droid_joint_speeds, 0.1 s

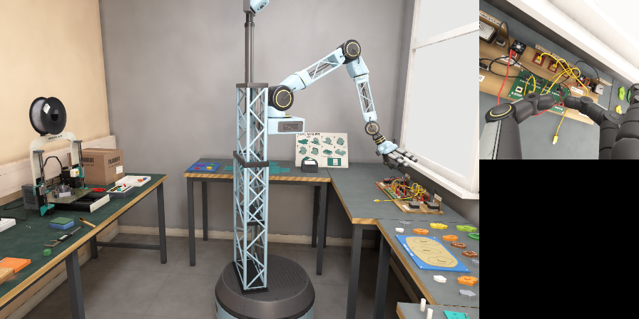R joints -8 54 -13 114 31 -19 56, 762 -124 177, 48 -32 -82, -2 -93 36, 14, tips 0 -20 158, 30 124 157, 0 18 160, -30 125 157. Torso joints 739. Base. Camera -506 -1774 635, 19 96 -21, 98 -19 0

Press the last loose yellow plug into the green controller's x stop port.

[-0.68, 0.10, -0.82, -0.18, 0.04, 1.02, -0.57, 0.90, 0.000, 0.000, 0.000, 0.000, 0.000, 0.000, 0.000, 0.000, 0.000, 0.000, 0.000, 0.000, -0.001, 0.000, 0.000, 0.00]
